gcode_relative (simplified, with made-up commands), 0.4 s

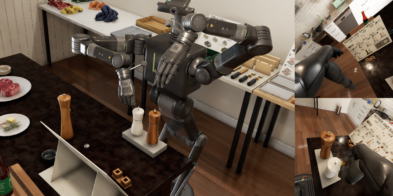R 305 27 202, -18 18 -97, 69 72 0, 5, tips 18 32 106, 18 60 108, 6 44 67, -10 41 60, -21 40 54. L 398 279 491, 0 0 -100, -100 0 0, 96, tips 15 12 123, 21 -106 124, 4 -106 125, -13 -107 122, -28 -104 102. Base. Camera 1269 932 1056, -65 -56 -52, -68 73 7

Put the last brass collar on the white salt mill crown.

T1 G91 G1 X-12.1 Y12.1 Z-1.2 A0.0 B0.0 C0.0 S2.3
